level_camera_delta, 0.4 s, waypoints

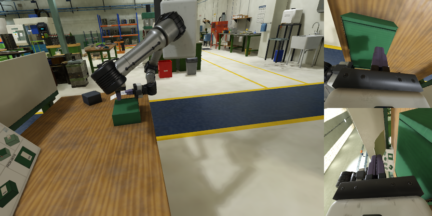R -262 388 1105, -96 0 -27, 0 100 0, 0. L -278 366 955, 0 100 0, -98 0 -18, 0. Base. Camera 1332, -2 43 90, 100 6 0

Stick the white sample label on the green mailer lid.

R550520449502511491501 L480518558500500500500 B500500500
